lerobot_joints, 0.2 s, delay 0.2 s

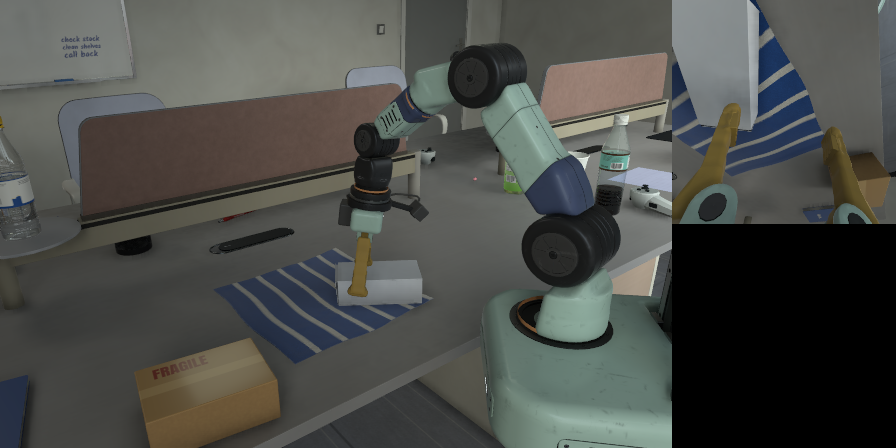R joints 35 26 102 7 48 -43, 333 -167 89, 12 3 -99, -7 100 2, 100. Torso joints 618. Camera 212 584 471, 19 -91 -36, -98 -19 -4
{"j1.pos": 35.1, "j2.pos": 26.0, "j3.pos": 101.7, "j4.pos": 7.0, "j5.pos": 47.7, "j6.pos": -43.3, "grip.pos": 100, "t1.pos": 618.1}

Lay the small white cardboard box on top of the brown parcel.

{"j1.pos": 52.9, "j2.pos": 32.8, "j3.pos": 94.4, "j4.pos": 21.9, "j5.pos": 46.4, "j6.pos": -76.9, "grip.pos": 100, "t1.pos": 618.0}
